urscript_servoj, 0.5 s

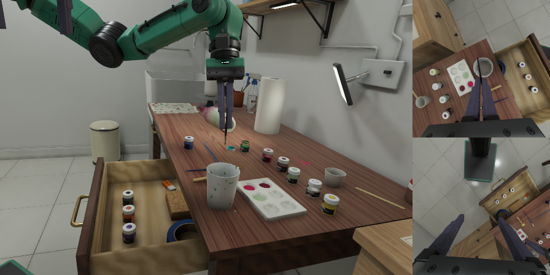R joints 119 11 -104 80 -61 88 -115, 386 57 461, 0 0 -100, 0 100 0, 80. L joints 44 32 -15 74 49 -97 123, 575 328 294, 23 -24 -94, -89 -45 -10, 4. Torso joints 784. Camera 778 -171 445, -42 85 -33, 88 47 7
servoj([2.0695, 0.1850, -1.8087, 1.3922, -1.0669, 1.5329, -2.0023]) # right
rq_move(0) # right
servoj([0.7668, 0.5653, -0.2630, 1.2853, 0.8637, -1.7004, 2.1403]) # left
rq_move(243) # left
set_torso([0.784])

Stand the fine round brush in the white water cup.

servoj([0.7957, 0.4524, -0.2172, 1.2025, 0.8604, -1.6281, 2.3385]) # left
rq_move(255) # left
